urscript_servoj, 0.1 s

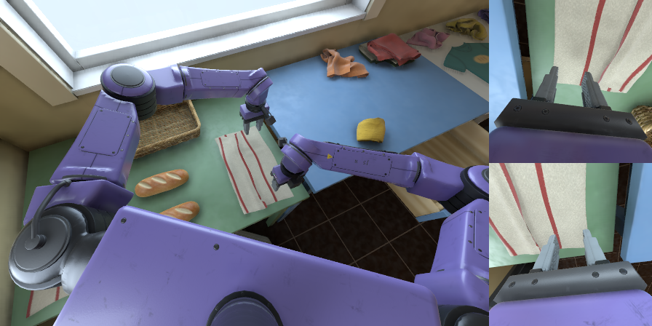R joints 79 35 82 121 47 97 21, 357 -55 835, -2 3 -100, 60 -80 -4, 44. L joints 93 21 68 75 73 87 -116, 563 97 835, -3 3 -100, -60 80 4, 43. Torso joints 730. Base. Head 14 63. Camera 111 15 1426, 44 11 -89, 25 -97 0
servoj([1.3863, 0.6189, 1.4293, 2.1138, 0.8237, 1.6919, 0.3594]) # right
rq_move(137) # right
servoj([1.6219, 0.3638, 1.1912, 1.3066, 1.2812, 1.5139, -2.0286]) # left
rq_move(138) # left
set_torso([0.730])
set_base([0.000, 0.000, 0.0000])
set_head([0.2482, 1.0986])

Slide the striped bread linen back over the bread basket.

servoj([1.3357, 0.6428, 1.4171, 2.0826, 0.7867, 1.6583, 0.3304]) # right
servoj([1.5700, 0.3043, 1.1895, 1.2158, 1.2800, 1.4833, -2.0384]) # left
set_base([0.000, 0.000, 0.0002])
set_head([0.2466, 1.0976])
